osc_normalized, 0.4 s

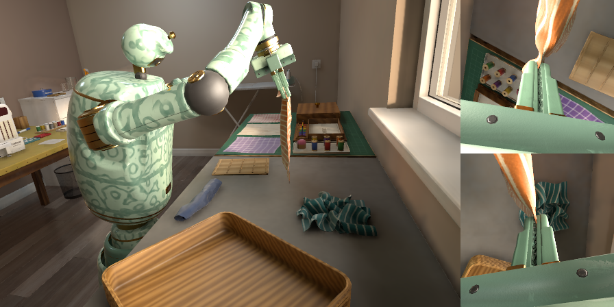R 579 -80 329, 34 8 -94, 94 2 34, 2. L 571 142 329, 34 -6 -94, -94 -3 -34, 2. Base. Camera 534 -936 454, -14 94 -33, 99 12 -8

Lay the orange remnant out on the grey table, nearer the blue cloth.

[-0.050, -0.137, 0.000, 0.000, 0.000, 0.000, 0.96, -0.047, -0.085, -0.002, 0.000, 0.000, 0.000, 0.95, 0.000, 0.000, 0.000]
